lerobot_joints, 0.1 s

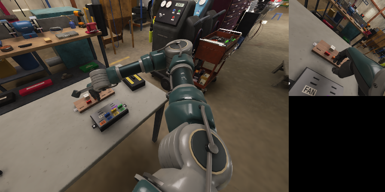R joints 105 65 -116 115 -131 58 -105, 562 -256 96, 9 -1 -100, 98 -17 9, 15, tips 15 32 125, 24 62 126, 6 62 126, -10 41 62, -21 40 56. Torso joints 666. Base. Camera 99 -71 548, 39 -57 -72, -82 -57 0
{"j1.pos": 104.6, "j2.pos": 65.3, "j3.pos": -115.6, "j4.pos": 114.8, "j5.pos": -131.3, "j6.pos": 58.3, "j7.pos": -105.2, "grip.pos": 15, "thumb_x.pos": 15.1, "thumb_y.pos": 32.1, "thumb_z.pos": 124.5, "index_x.pos": 24.2, "index_y.pos": 61.8, "index_z.pos": 125.7, "middle_x.pos": 5.9, "middle_y.pos": 61.9, "middle_z.pos": 125.7, "ring_x.pos": -9.8, "ring_y.pos": 40.9, "ring_z.pos": 61.7, "little_x.pos": -21.5, "little_y.pos": 39.8, "little_z.pos": 55.8, "t1.pos": 666.4, "forward.pos": 0.0, "left.pos": 0.0, "turn_left.pos": 0.0}

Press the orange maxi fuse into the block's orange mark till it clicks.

{"j1.pos": 102.1, "j2.pos": 60.6, "j3.pos": -114.8, "j4.pos": 104.3, "j5.pos": -129.3, "j6.pos": 54.0, "j7.pos": -108.3, "grip.pos": 15, "thumb_x.pos": 15.2, "thumb_y.pos": 31.9, "thumb_z.pos": 124.6, "index_x.pos": 24.2, "index_y.pos": 62.0, "index_z.pos": 125.7, "middle_x.pos": 5.9, "middle_y.pos": 61.1, "middle_z.pos": 125.7, "ring_x.pos": -9.9, "ring_y.pos": 40.8, "ring_z.pos": 65.1, "little_x.pos": -21.4, "little_y.pos": 38.8, "little_z.pos": 59.7, "t1.pos": 666.5, "forward.pos": 0.0, "left.pos": 0.0, "turn_left.pos": 0.0}
